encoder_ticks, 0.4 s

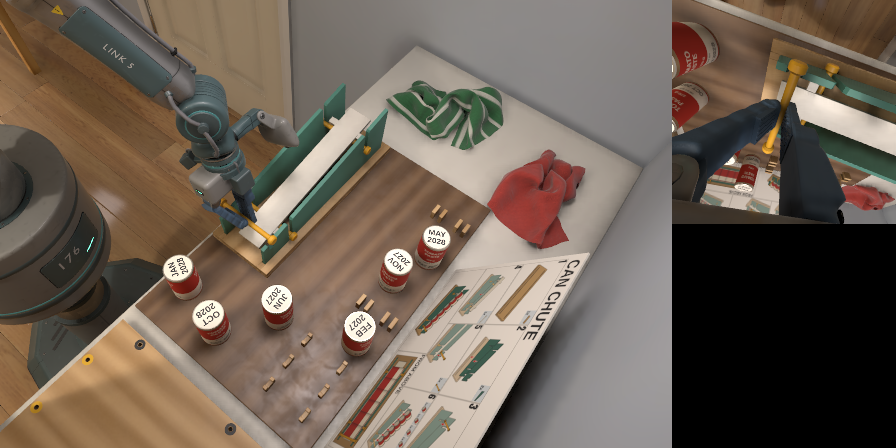R joints -18 23 120 -16 28 51, 510 125 106, 20 -7 -98, 33 94 0, 7. Torso joints 199. Base. Camera 786 -282 885, -13 50 -86, 94 33 5
1840,2306,3415,1867,2371,2627,7,199,0,0,2048

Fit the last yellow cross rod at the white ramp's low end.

1840,2329,3418,1852,2347,2643,0,199,0,0,2048
